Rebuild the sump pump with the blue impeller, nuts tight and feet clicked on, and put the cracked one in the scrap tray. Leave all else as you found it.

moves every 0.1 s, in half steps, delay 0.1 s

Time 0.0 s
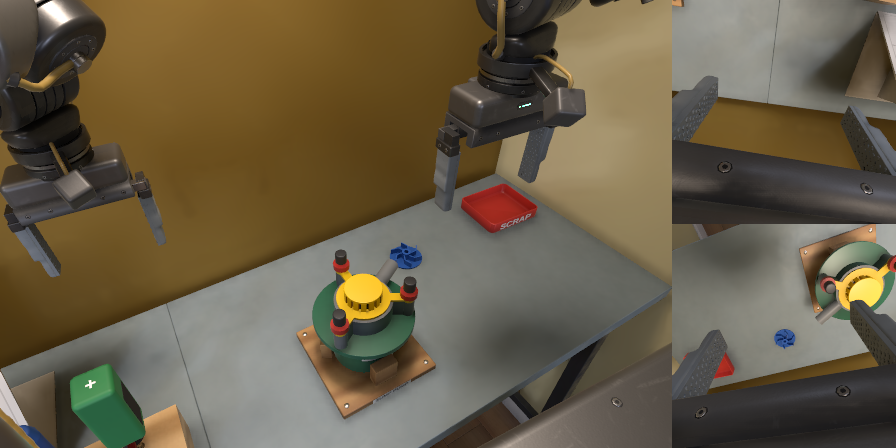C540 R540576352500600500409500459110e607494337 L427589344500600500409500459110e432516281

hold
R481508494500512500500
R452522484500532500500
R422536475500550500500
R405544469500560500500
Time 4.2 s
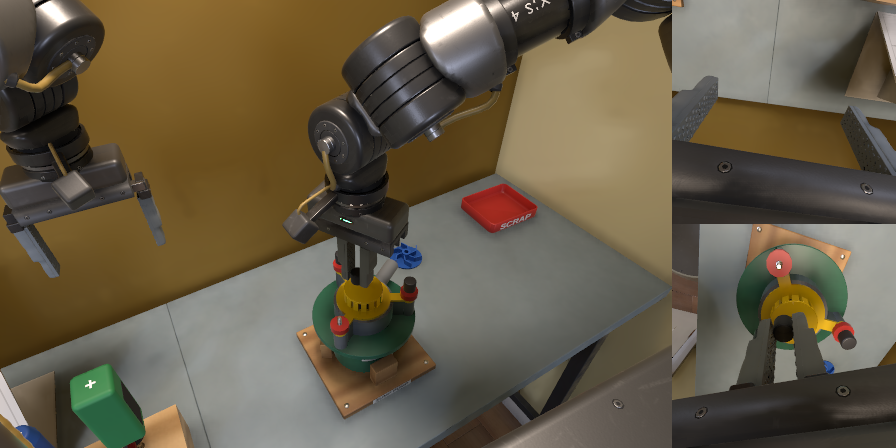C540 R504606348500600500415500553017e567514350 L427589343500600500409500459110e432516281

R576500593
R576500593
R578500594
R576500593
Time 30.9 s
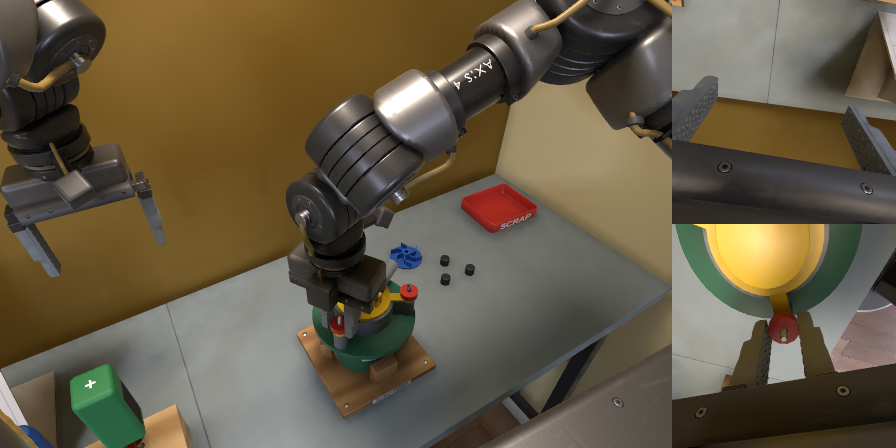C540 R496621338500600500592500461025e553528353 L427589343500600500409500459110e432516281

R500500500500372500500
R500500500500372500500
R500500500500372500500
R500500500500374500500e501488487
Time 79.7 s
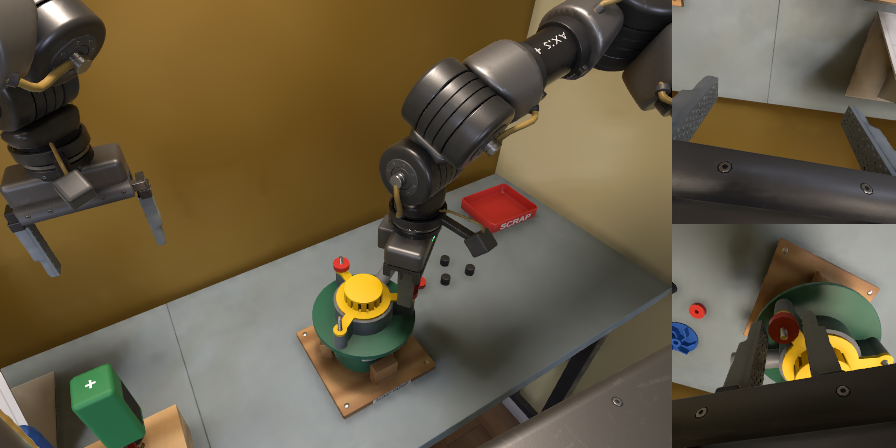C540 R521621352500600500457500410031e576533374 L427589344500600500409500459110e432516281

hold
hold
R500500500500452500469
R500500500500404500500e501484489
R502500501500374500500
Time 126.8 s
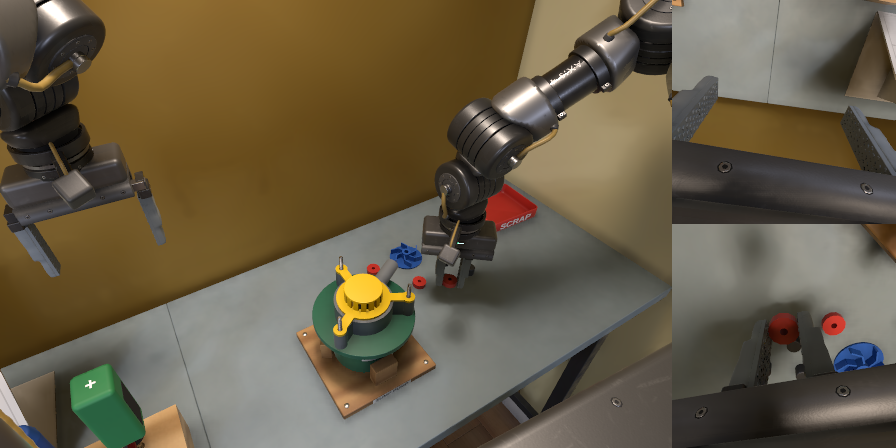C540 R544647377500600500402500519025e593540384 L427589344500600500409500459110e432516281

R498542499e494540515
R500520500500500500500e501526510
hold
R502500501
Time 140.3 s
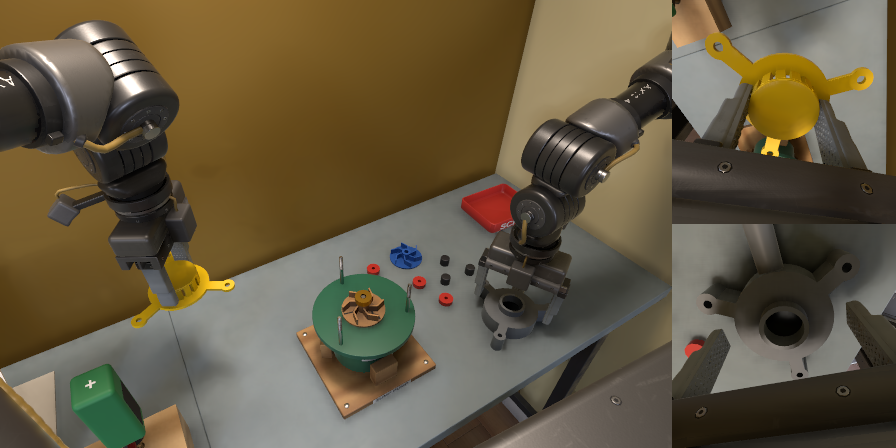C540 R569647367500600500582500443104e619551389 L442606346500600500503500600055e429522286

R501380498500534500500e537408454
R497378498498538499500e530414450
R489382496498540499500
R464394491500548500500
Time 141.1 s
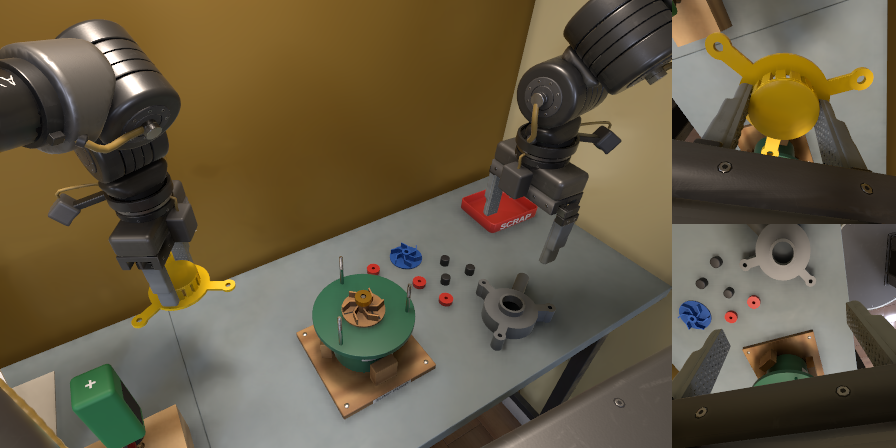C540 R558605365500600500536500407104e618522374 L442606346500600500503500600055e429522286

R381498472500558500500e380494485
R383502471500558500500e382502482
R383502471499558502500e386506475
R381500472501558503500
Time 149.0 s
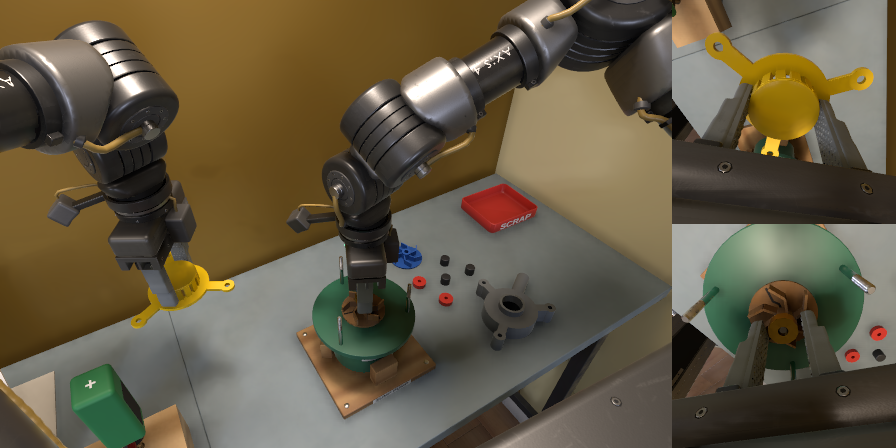C540 R504625352500600500507500600031e562529362 L442606346500600500503500600055e429522286

R501500498500628500500
R500500500500628500500e499520513
R500500500500626500500
R500500500500628500500
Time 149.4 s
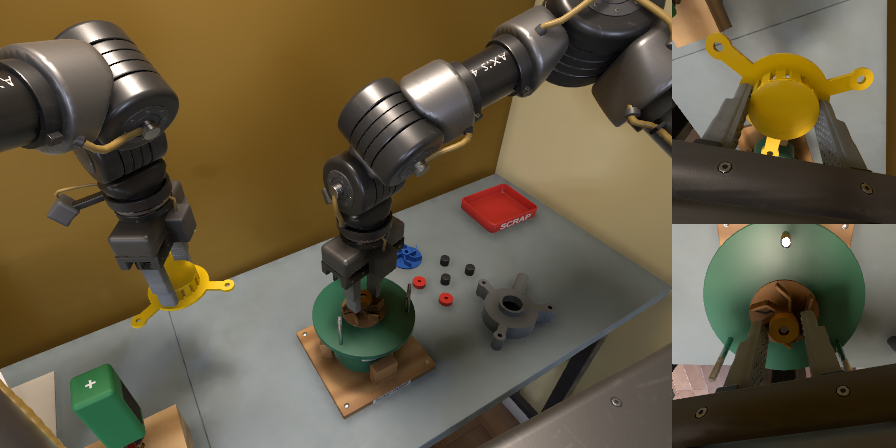C540 R504624352500600500580500560031e562534366 L442606346500600500503500600055e429522286

R501500498500628500500e497510505
R500500500500630500500e497502501
R500500500499630497500e497498496
R500500500498628499500e498500499
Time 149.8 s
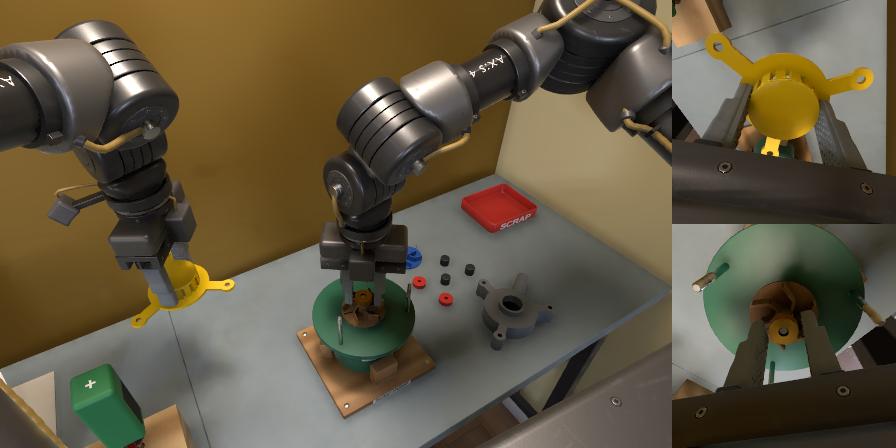C540 R505625352500600500597500477031e562537368 L442606346500600500503500600055e429522286

R502500501500626500500
R503498499500626500500e502498501
R501500498500628500500
R500498500500628500500e498492495
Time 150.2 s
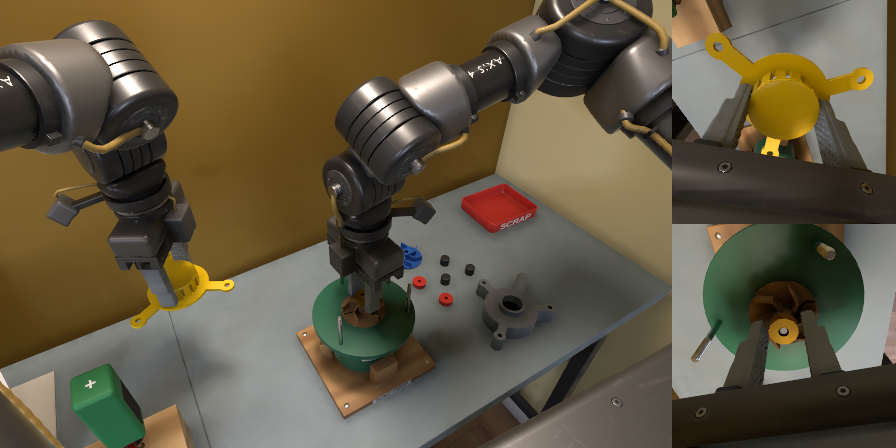C540 R505625352500600500545500411031e562538368 L442606346500600500503500600055e429522286

R500500500500628500500e500500500
R500500500500620500500
R501500498500580500500
R500500500500534500500
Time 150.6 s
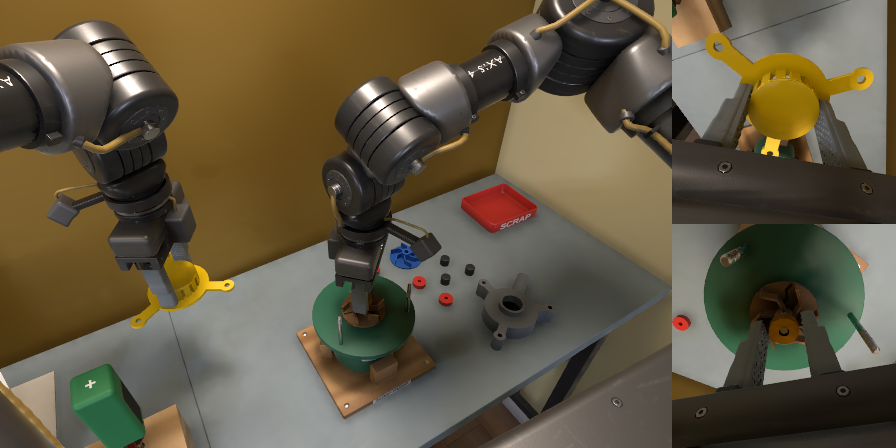C540 R504624352500600500462500407031e562538368 L442606346500600500503500600055e429522286

hold
hold
hold
R500500500500452500469e502486492
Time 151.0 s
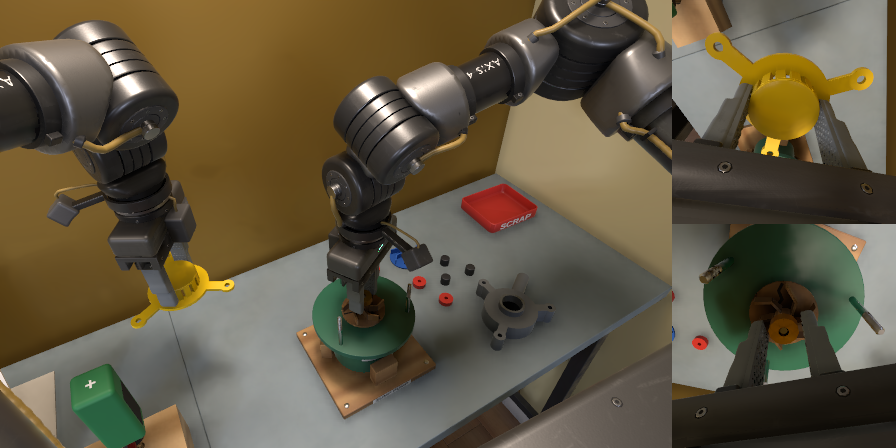C540 R504624352500600500449500414031e562539369 L442606346500600500503500600055e429522286

R500500500500404500500
R502498501500374500500
R500498500500372500500e503474486
R500498500500372500500
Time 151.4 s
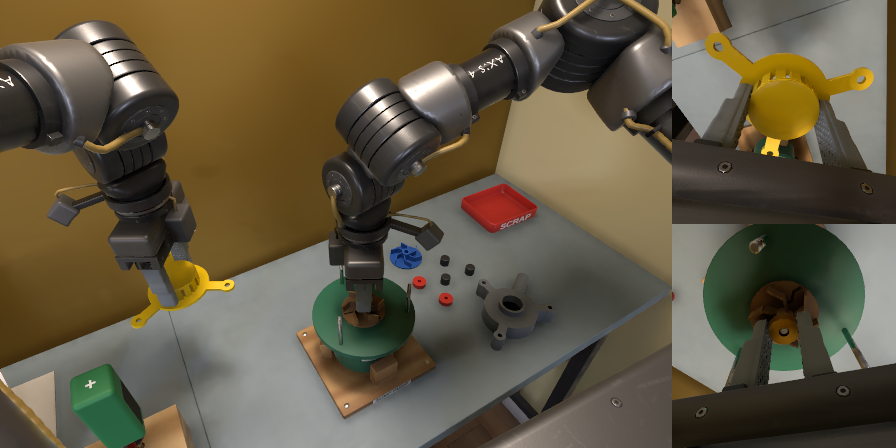C540 R504625352500600500509500400024e562536367 L442606346500600500503500600055e429522286

R500498500500372500500
R501498498500370500500e500472479
R501498498500372500500
R501498498500374500500
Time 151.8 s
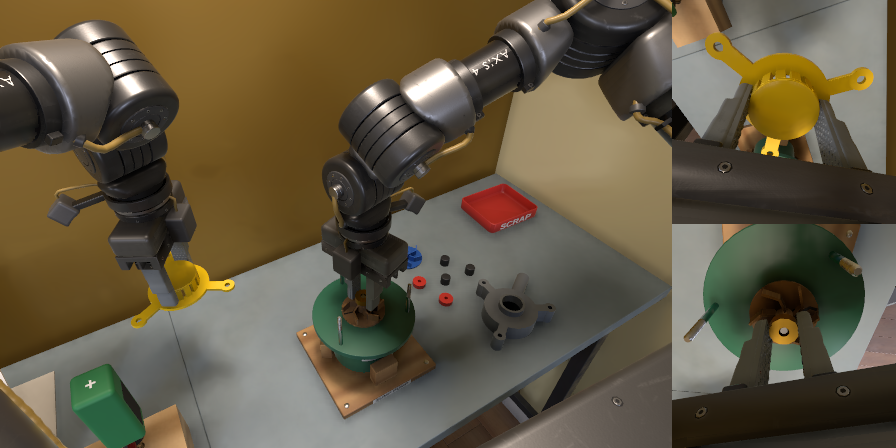C540 R504625352500600500582500442024e562531364 L442606346500600500503500600055e429522286

R501498498500372500500e499474477
R500498500500370500500
R500498500500370500500
R500498500500372500500e497476473
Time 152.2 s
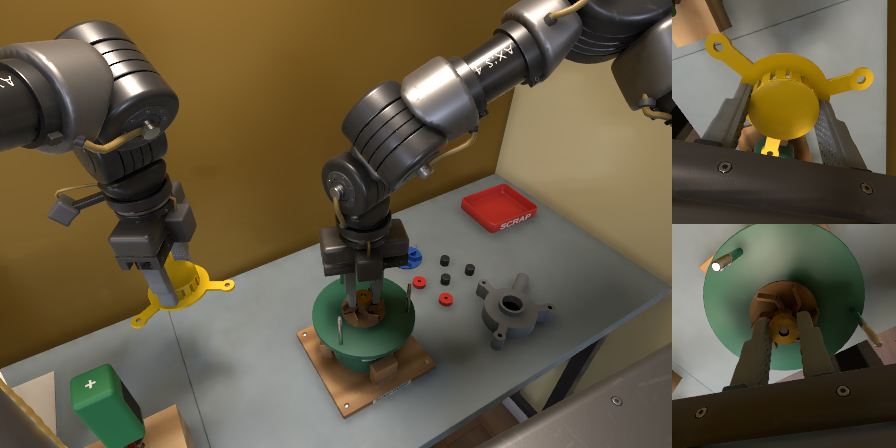C540 R504625352500600500597500526024e562526359 L442606346500600500503500600055e429522286

R500498500500374500500
R501498498500374500500
R501498498500372500500e499488486
R501498498500372500500
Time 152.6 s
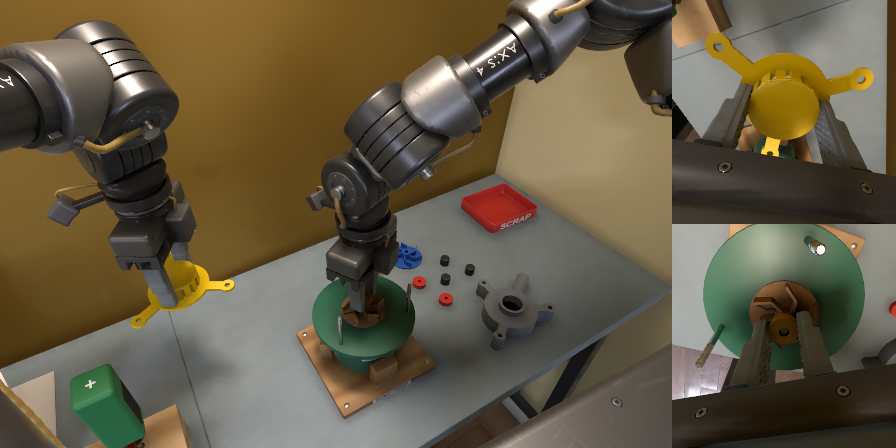C540 R504624352500600500543500590024e561522354 L442606346500600500503500600055e429522286

R500498500499372502500e503498499
R500498500499372502500
R500498500499372502500e503500504
R501498498500374500500e503500504
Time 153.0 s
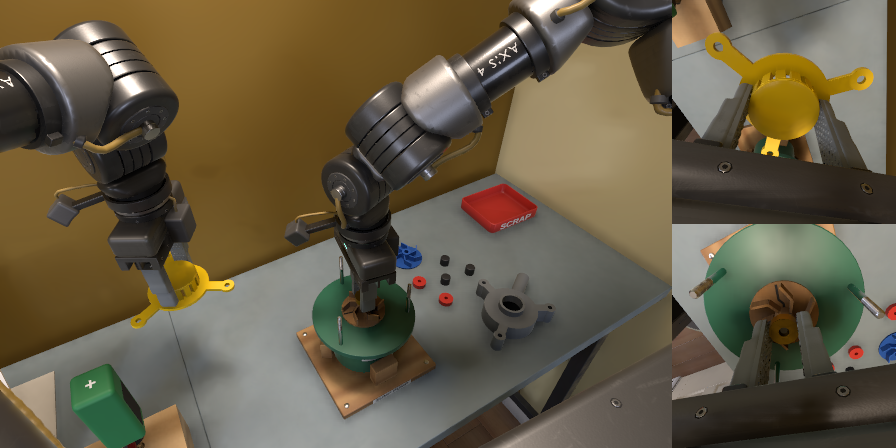C540 R504624352500600500459500591024e561521353 L442606346500600500503500600055e429522286

R501498498500372500500e502502505
R501498498500370500500e503502504
R501498498500372500500
R500498500500372500500
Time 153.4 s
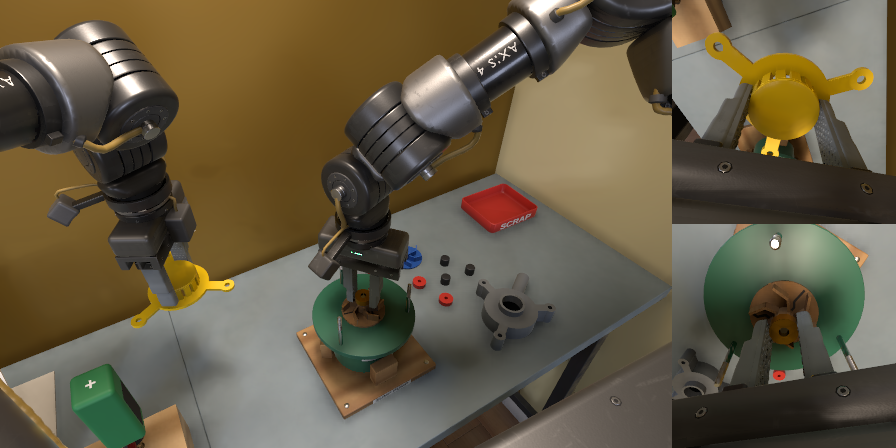C540 R504624352500600500404500528024e561521353 L442606346500600500503500600055e429522286

R500498500500380500500
R500498500500418500500
hold
hold
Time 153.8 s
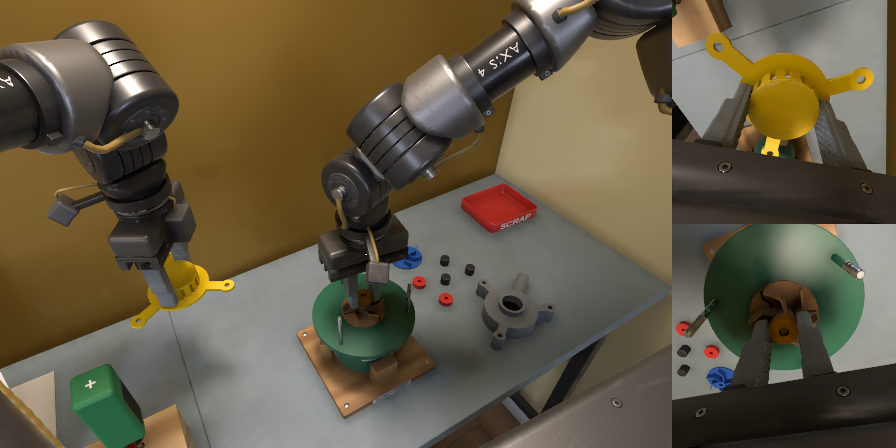C540 R504624352500600500408500461024e560519350 L442606346500600500503500600055e429522286

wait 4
R500496500
hold
hold
R500496500500548500510
R500496500500596500507
R500496500500626500500
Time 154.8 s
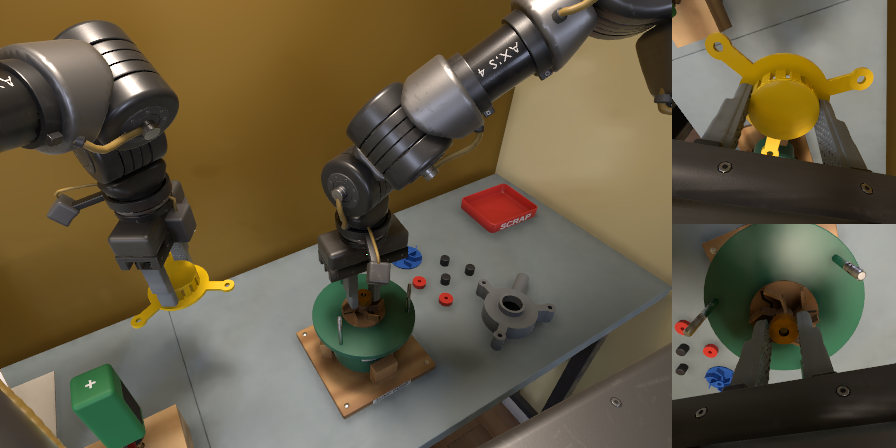C540 R504624352500600500405500469024e560519350 L442606346500600500503500600055e429522286

R503500499500628500500
R501502498500628500500
R501500498500628500500
R500500500500628500500
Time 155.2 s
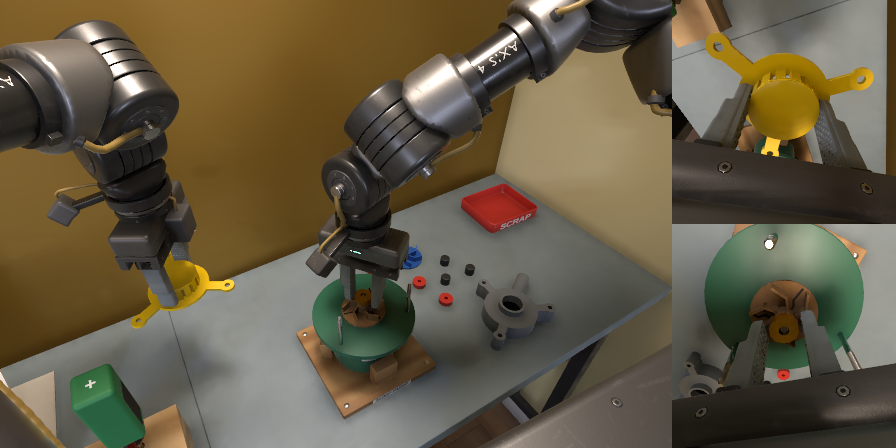C540 R504624352500600500415500552031e562523356 L442606346500600500503500600055e429522286

R500500500500628500500e502520522
R500500500500628500500
R500500500500628500500
R500500500500626500500
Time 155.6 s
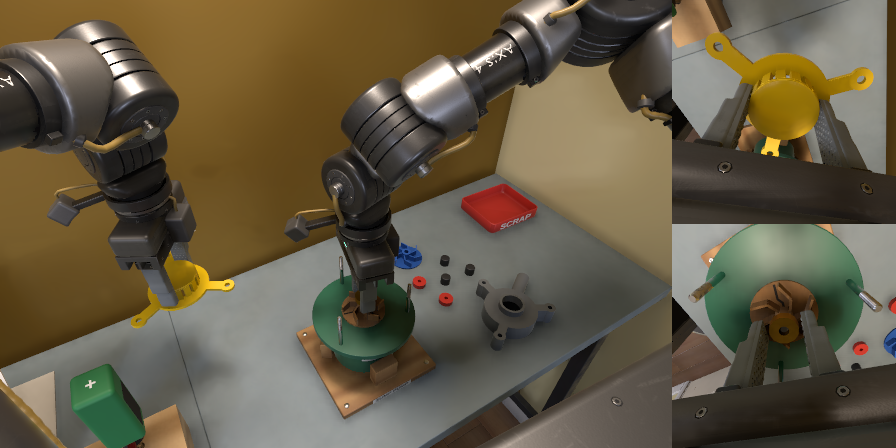C540 R504624352500600500474500597031e562528361 L442606346500600500503500600055e429522286

R503500499500626500500
R501500498500628500500e500522516
R501500498500628500500
R500500500500626500500
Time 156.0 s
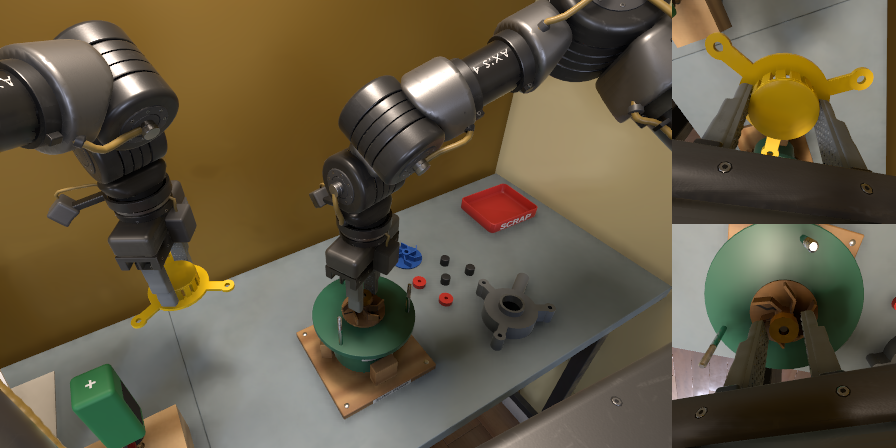C540 R504624352500600500566500575031e563533365 L442606346500600500503500600055e429522286

R500500500500626500500
R500500500498630499500e498508503
R500500500498628499500e498500499
R500500500501628498500e499496497
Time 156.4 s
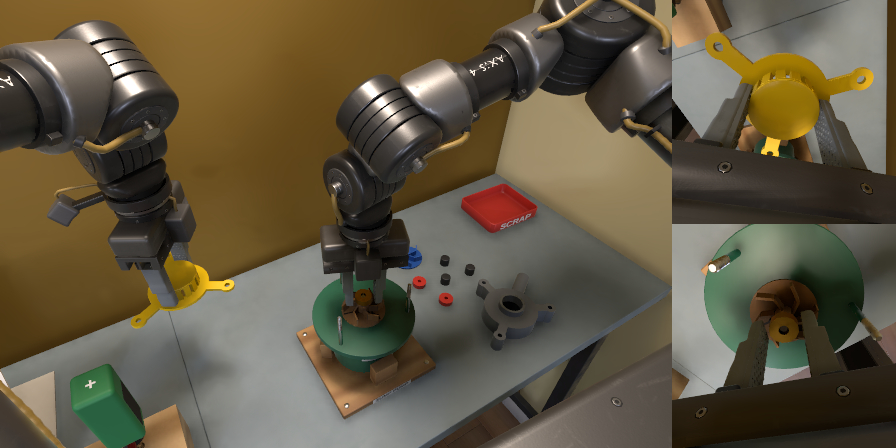C540 R504624352500600500600500498031e562537368 L442606346500600500503500600055e429522286

R501500498500626500500e498500499
R501500498500628500500
R500500500500628500500e501498498
R500500500500630500500
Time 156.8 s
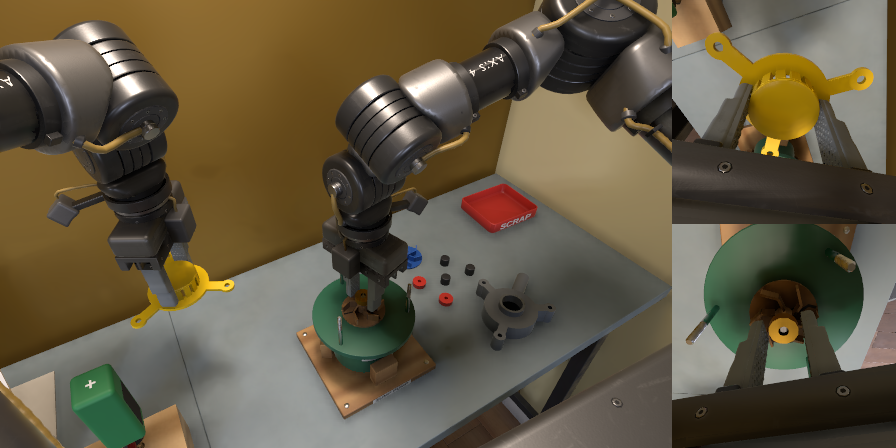C540 R504624352500600500564500423031e562537368 L442606346500600500503500600055e429522286

R500498500500628500500e500492496
R501500498498628499500e502500501
R502500501500620500500
R500500500500580500500
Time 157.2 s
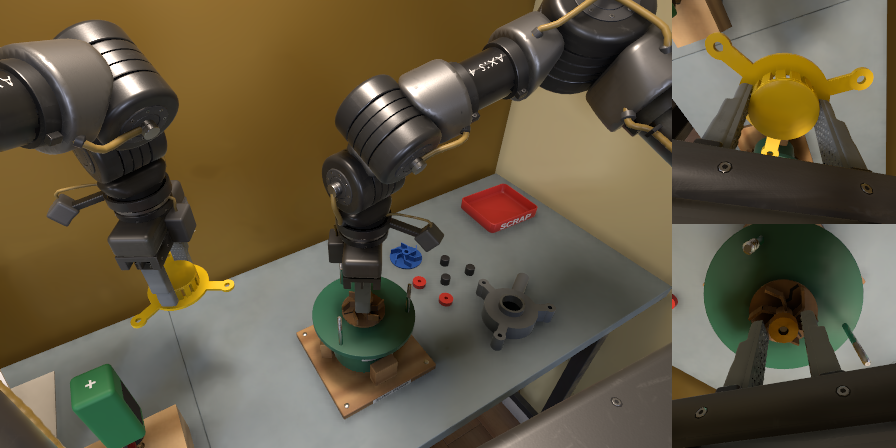C540 R504624352500600500492500400031e562536367 L442606346500600500503500600055e429522286

hold
hold
R501500498
hold
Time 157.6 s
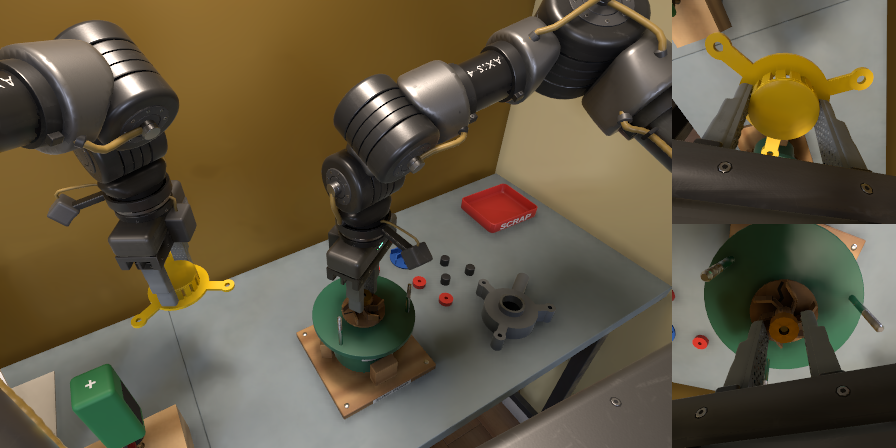C540 R504624352500600500449500414031e562538368 L442606346500600500503500600055e429522286

R502500501500474500469
R502500501500428500500
R500498500500390500500e502476488
R500498500500374500500
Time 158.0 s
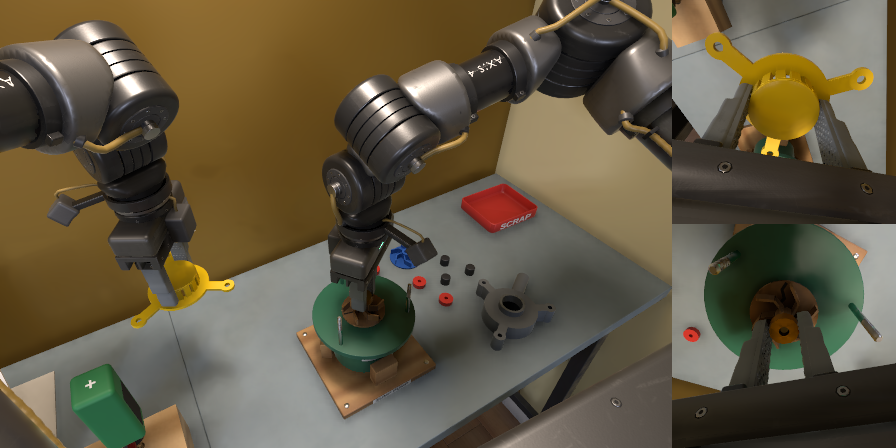C540 R504624352500600500467500406024e562538368 L442606346500600500503500600055e429522286

R500498500500372500500
R500498500500372500500e502472480
R500498500500374500500
R501498498500374500500
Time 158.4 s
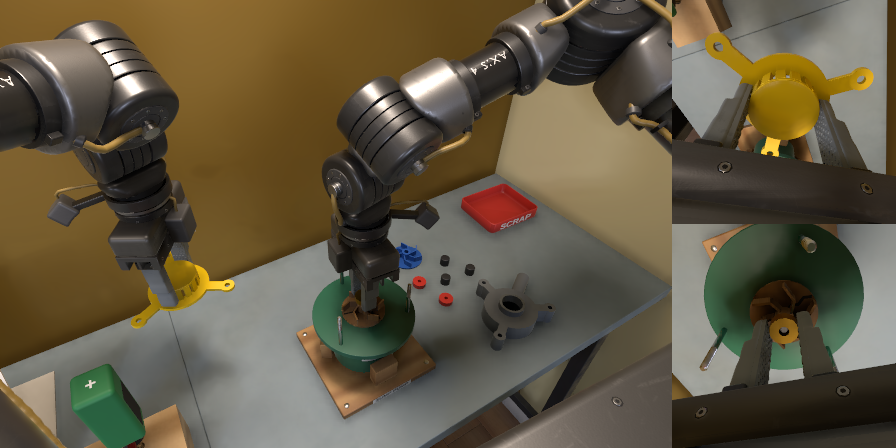C540 R504624352500600500550500413024e562533365 L442606346500600500503500600055e429522286

R501498498500372500500e500474479
R501498498500372500500
R501498498500370500500e499472474
R501498498500372500500
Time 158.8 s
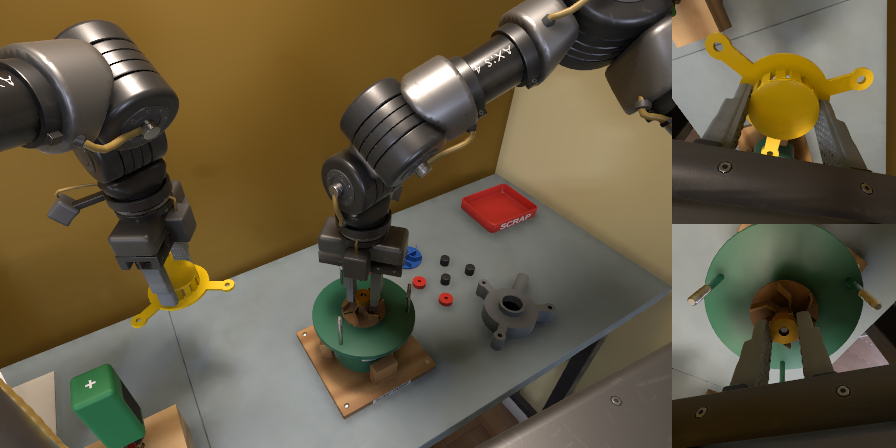C540 R504624352500600500598500482024e562528361 L442606346500600500503500600055e429522286

R501498498500372500500
R501498498500372500500e497476473
R501498498500372500500
R501498498500372500500
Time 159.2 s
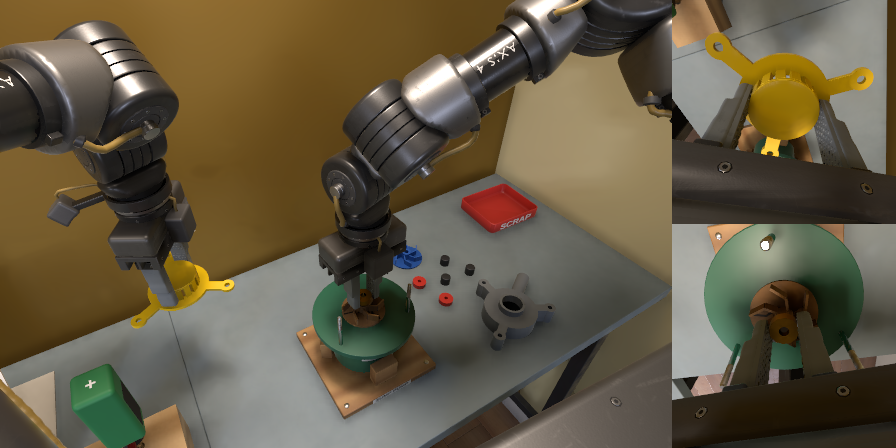C540 R504624352500600500577500563024e561523356 L442606346500600500503500600055e429522286

R501498498500372500500e500490488
R501500498500372500500
R501500498500372500500e502498501
R501500498500372500500e502502505
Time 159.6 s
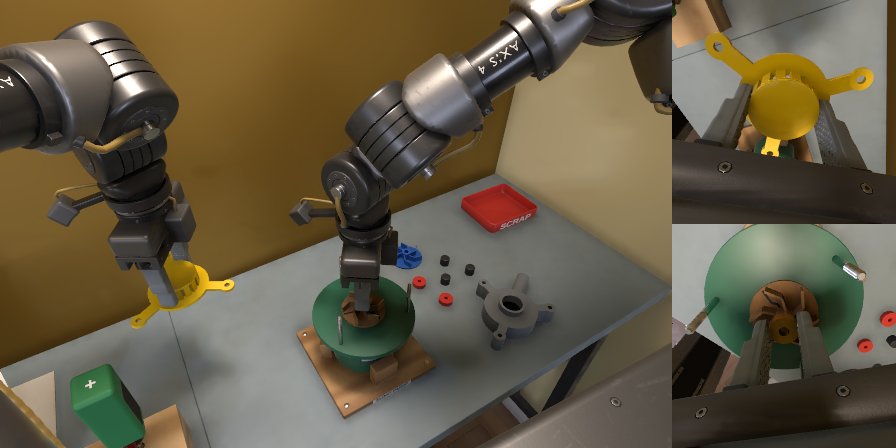C540 R504624352500600500501500600024e561520352 L442606346500600500503500600055e429522286

R501500498500372500500
R501500498500372500500e503502504
R501500498500372500500
R501500498500370500500e503504506
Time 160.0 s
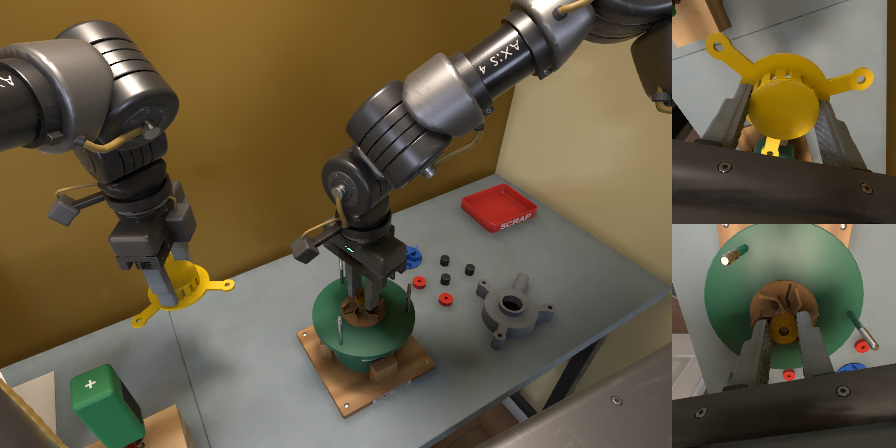C540 R504624352500600500425500566024e561520352 L442606346500600500503500600055e429522286

R501500498500372500500
R501500498500374500500
R501500498500398500500
R501500498498444499500
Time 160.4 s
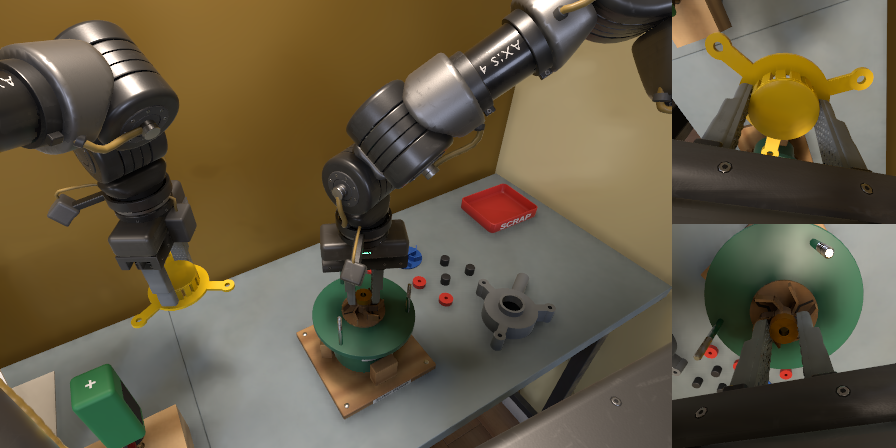C540 R504624352500600500401500484024e561519351 L442606346500600500503500600055e429522286

hold
hold
hold
R500500500500550500510
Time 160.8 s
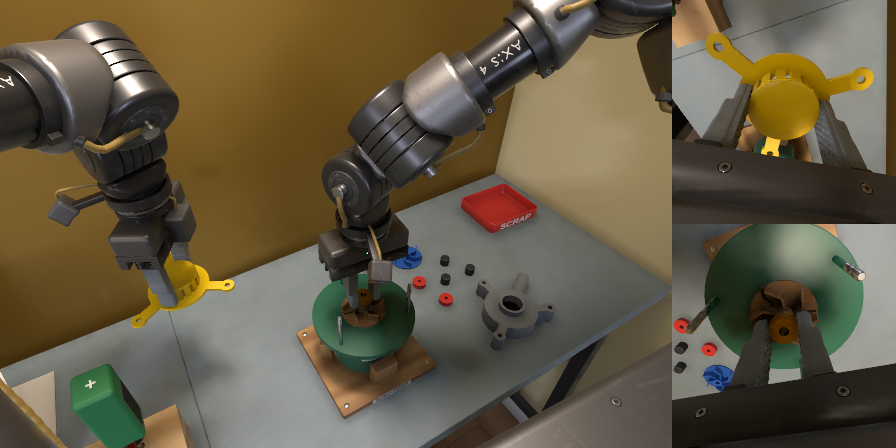C540 R504624352500600500408500460024e560518350 L442606346500600500503500600055e429522286

R500500500500598500507
R500500500500628500500
R502500501500632500500
R502500501498632499500e504520525
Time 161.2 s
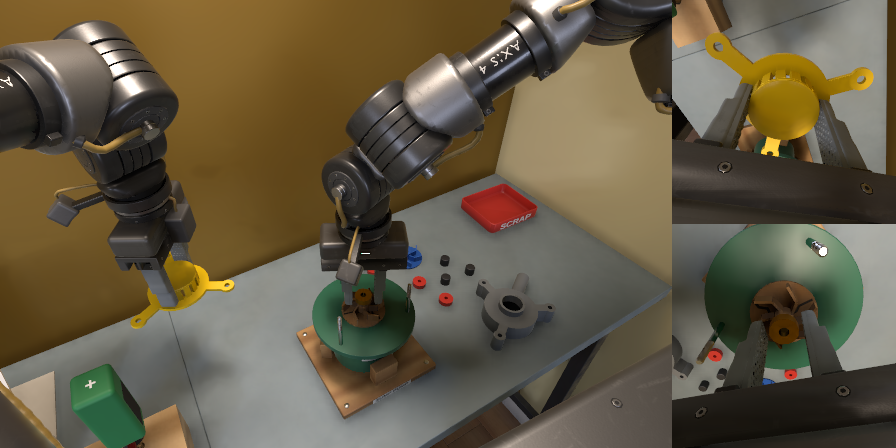C540 R504624352500600500401500512031e561521353 L442606346500600500503500600055e429522286

R500498500500630500500
R500498500500630500500
R501500498500630500500
R502500501500632500500
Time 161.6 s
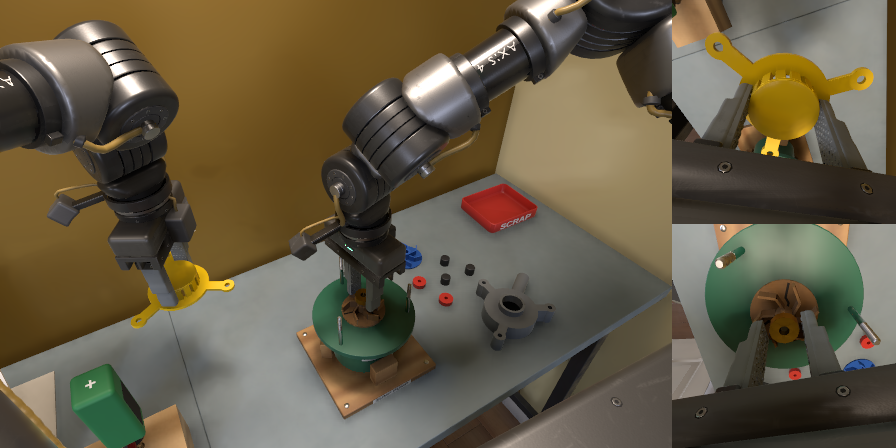C540 R504624352500600500446500584031e562525358 L442606346500600500503500600055e429522286

R500500500500630500500
R500500500500630500500e499522518
R501500498500630500500
R500500500500630500500
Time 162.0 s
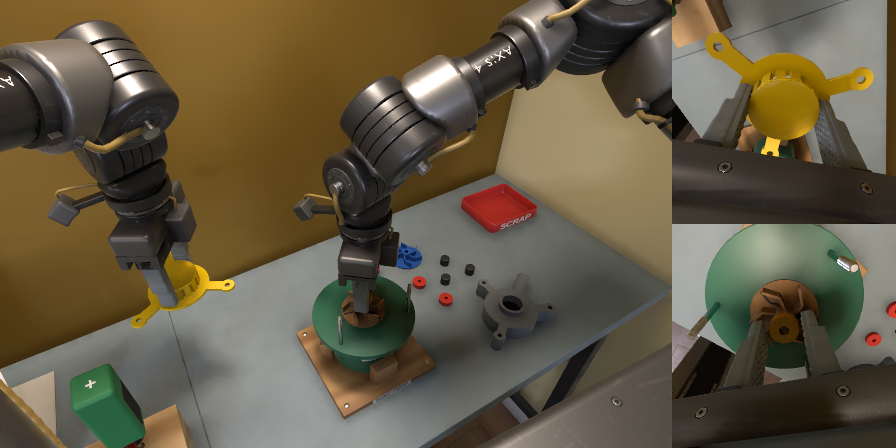C540 R504624352500600500532500595031e563530363 L442606346500600500503500600055e429522286

R500500500500630500500
R500502500498630499500
R500500500498630499500e498520512
R500500500501630498500e498502499
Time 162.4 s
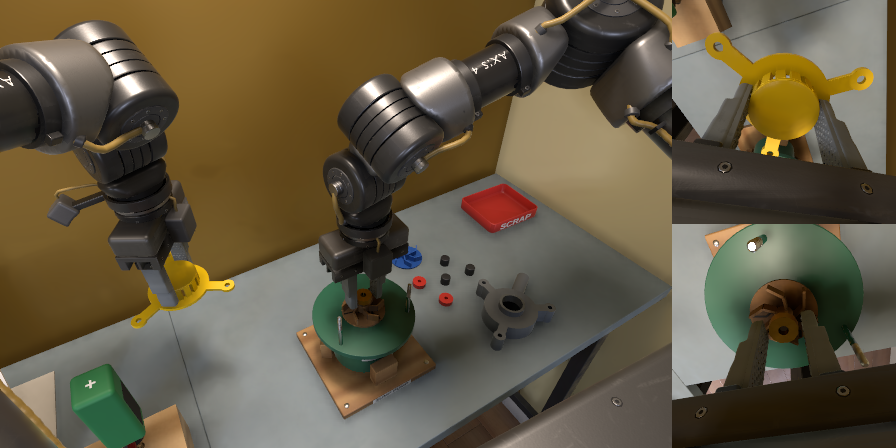C540 R504624352500600500589500546031e563536367 L442606346500600500503500600055e429522286

R501500498501630498500
R501500498500630500500e499498497
R502500501500630500500e502498501
R502500501500630500500e501496498
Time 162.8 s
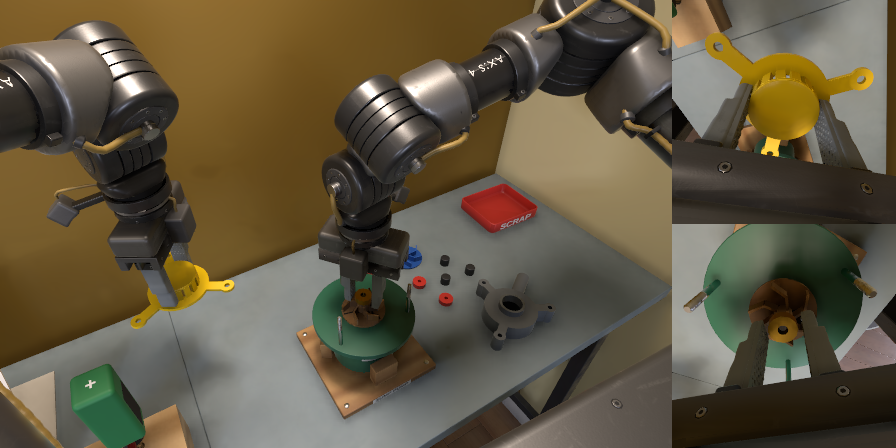C540 R504624352500600500587500451031e562537368 L442606346500600500503500600055e429522286

R501500498498622499500e500500500
R500498500500582500500
R500498500500536500500
hold
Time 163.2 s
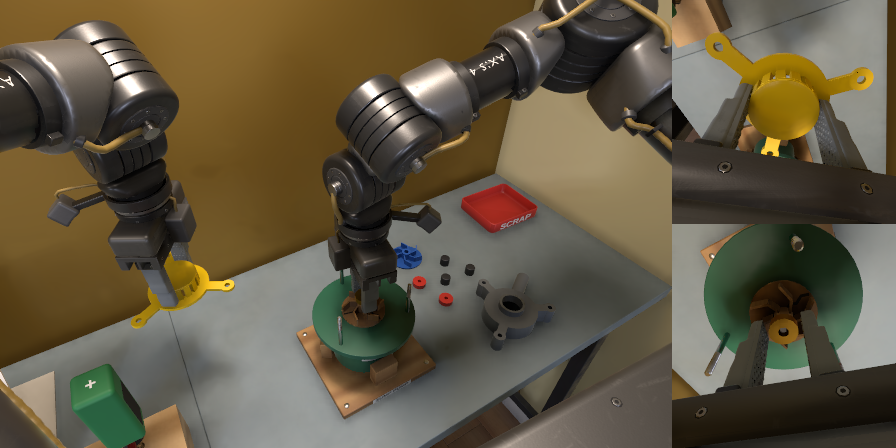C540 R505624352500600500527500404031e562536368 L442606346500600500503500600055e429522286

hold
hold
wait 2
R500502500
hold
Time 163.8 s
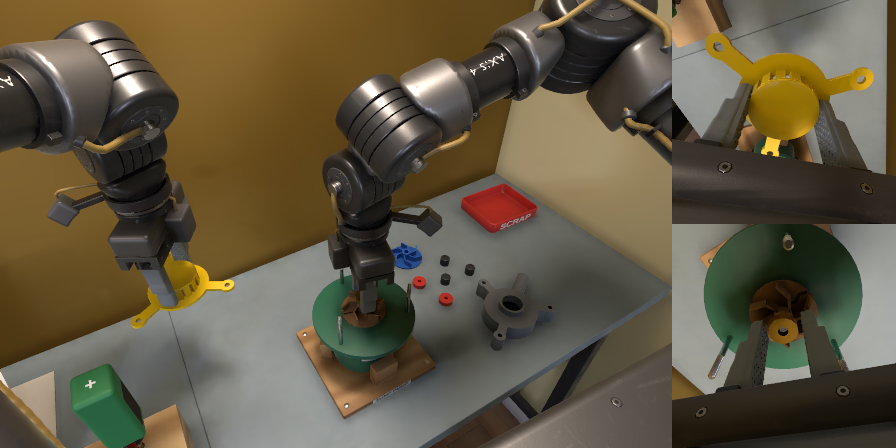C540 R504624352500600500525500403031e562536368 L442606346500600500503500600055e429522286

hold
hold
R500500500500452500469
R500500500500402500500e501478487
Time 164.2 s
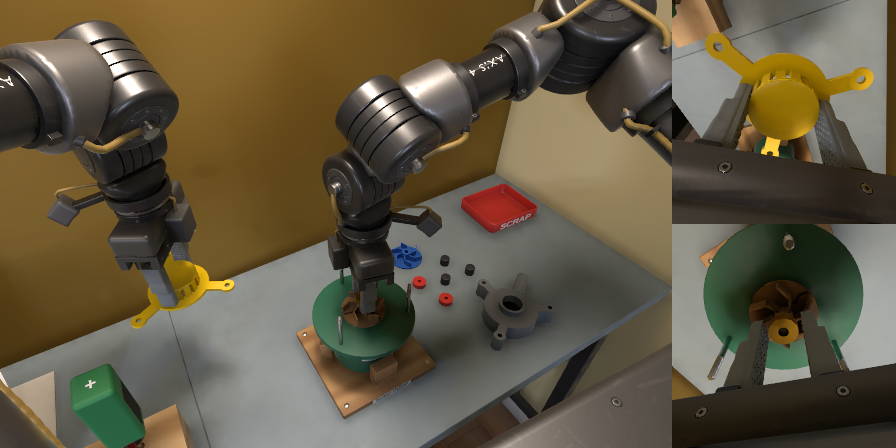C540 R504624352500600500526500403031e562537368 L442606346500600500503500600055e429522286

R501498498500372500500
R501498498500370500500
R501498498500370500500
R501498498500372500500e501472478
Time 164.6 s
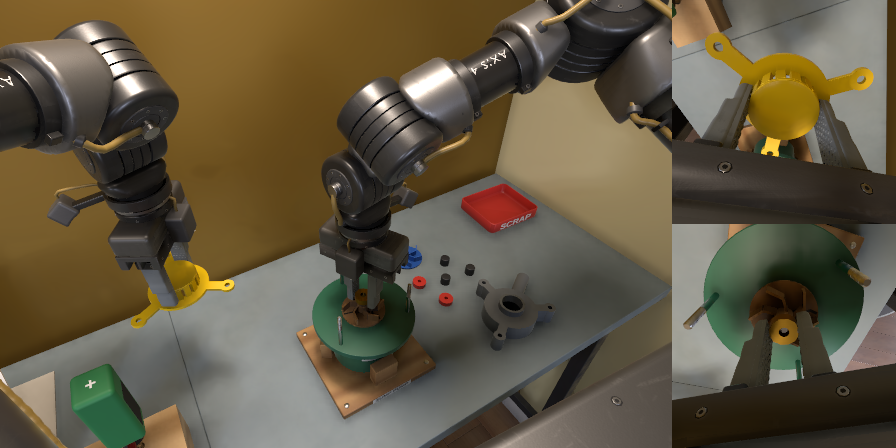C540 R504624352500600500589500455023e562533365 L442606346500600500503500600055e429522286

R501498498502370501500
R501498498500368500500
R501498498500370500500e499474477
R501498498499370502500
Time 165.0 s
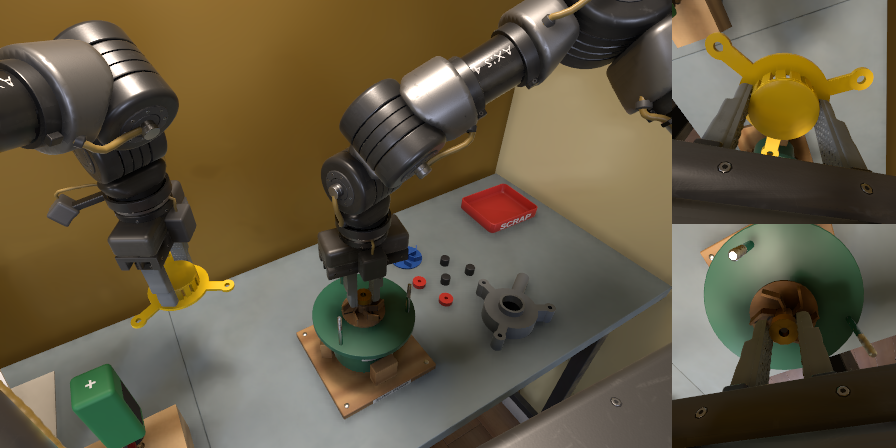C540 R504624352500600500592500540023e562528361 L442606346500600500503500600055e429522286

R501498498500368500500
R501498498500370500500e498474471
R501498498500370500500
R501498498500370500500
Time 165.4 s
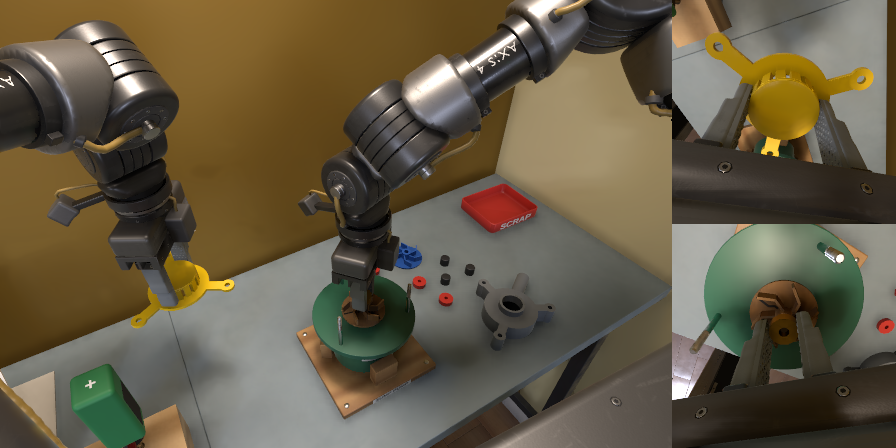C540 R504624352500600500526500596023e561523356 L442606346500600500503500600055e429522286

R501498498500370500500e500490488
R500498500500370500500e502498501
R500500500499372502500
R501500498500372500500e501500503
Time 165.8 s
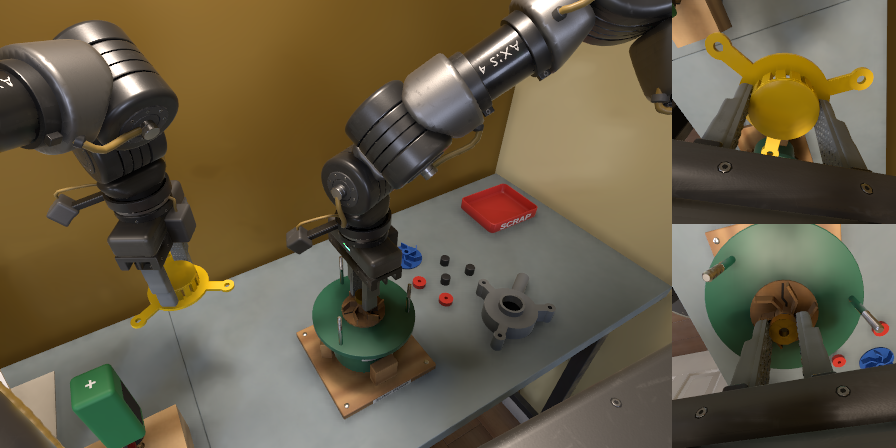C540 R504624352500600500442500581023e561520353 L442606346500600500503500600055e429522286

R501498498500370500500
R500496500500368500500e503502504
R500494500500368500500
R501494498500378500500
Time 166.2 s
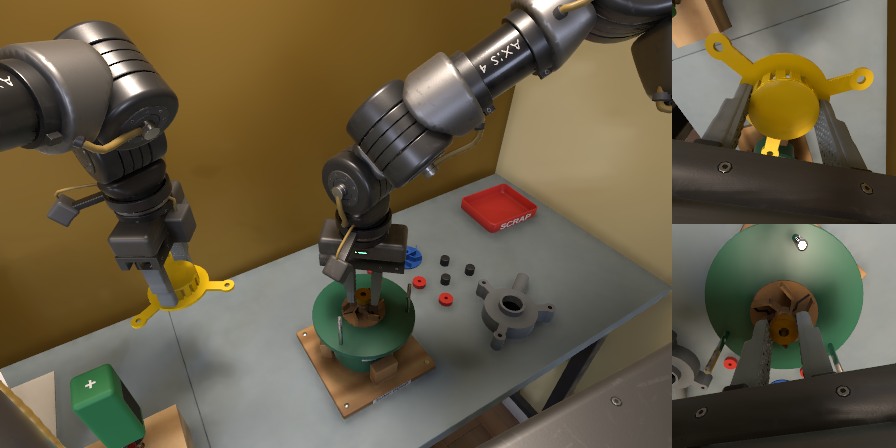C540 R504624352500600500400500507023e561520352 L442606346500600500503500600055e429522286

R503496499500418500500
R500498500500466500500
hold
hold
